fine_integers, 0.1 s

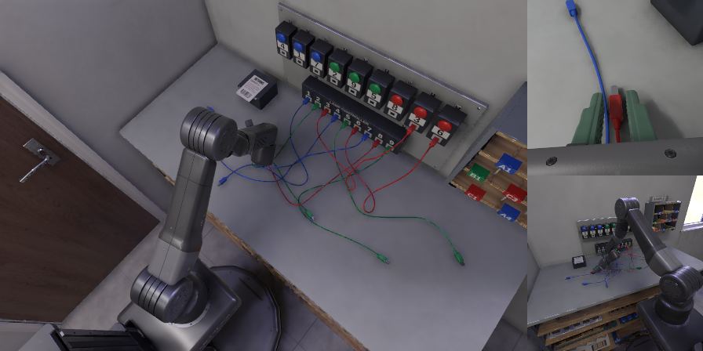R 623 278 35, 28 76 -59, 94 -35 0, 22. Base. Camera 229 -345 1145, 25 37 -90, 66 -74 -12
62339,27794,3486,-19874,-13729,-10052,2190,0,0,0

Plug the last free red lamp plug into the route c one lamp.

62517,28076,2310,-19848,-13755,-10048,2190,-7,-2,-2
